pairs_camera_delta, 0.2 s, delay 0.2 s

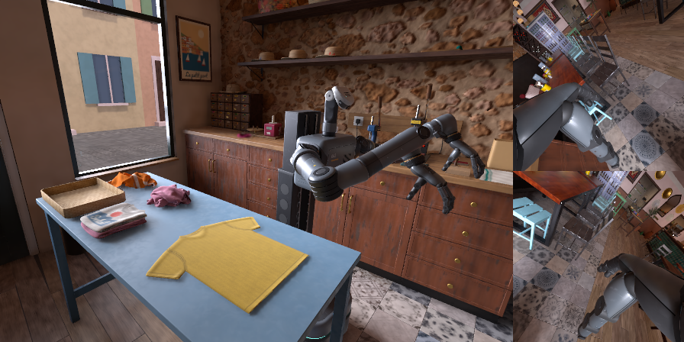R 594 108 912, -2 95 30, 66 24 -71, 96, tips 17 -13 122, 29 106 124, 6 107 125, -18 107 121. L 880 3 1134, -2 95 30, -66 -24 71, 96, tips 17 13 122, 29 -106 123, 6 -107 125, -18 -107 121. Base. Camera 562, 2 -95 -30

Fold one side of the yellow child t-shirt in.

R: position x=+0 y=+0 z=+0 | L: position x=+0 y=+0 z=-1 | base forward=+0 left=+0 turn_left=-10.0
